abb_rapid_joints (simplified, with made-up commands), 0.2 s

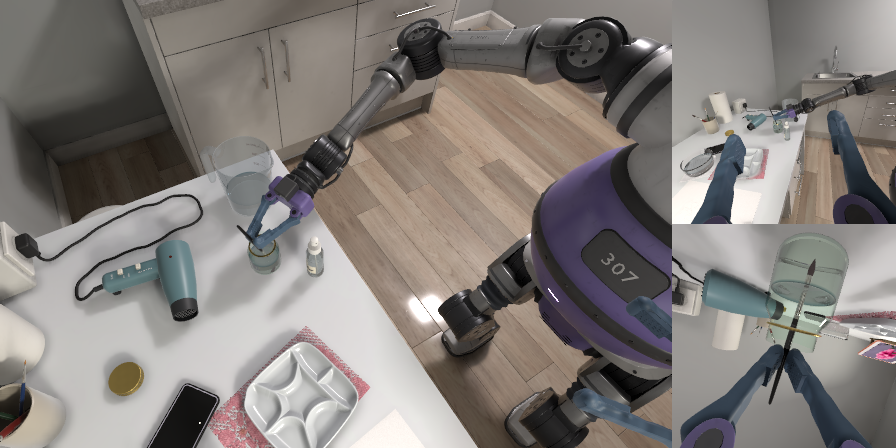R joints 33 66 -54 90 -142 -1 -150, 619 -394 845, 90 35 -28, -36 93 0, 4. L joints 26 36 -16 134 -93 51 -6, 401 73 1090, 30 -95 -7, -93 -31 19, 100. Torso joints 186. Camera 713 40 1484, -31 -49 -81, -86 50 2
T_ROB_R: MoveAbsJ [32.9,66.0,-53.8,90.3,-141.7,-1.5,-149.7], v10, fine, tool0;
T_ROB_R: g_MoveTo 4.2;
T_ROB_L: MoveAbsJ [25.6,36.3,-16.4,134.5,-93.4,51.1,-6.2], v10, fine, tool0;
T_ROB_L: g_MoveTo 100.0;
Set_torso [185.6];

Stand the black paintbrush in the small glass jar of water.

T_ROB_R: g_MoveTo 24.2;
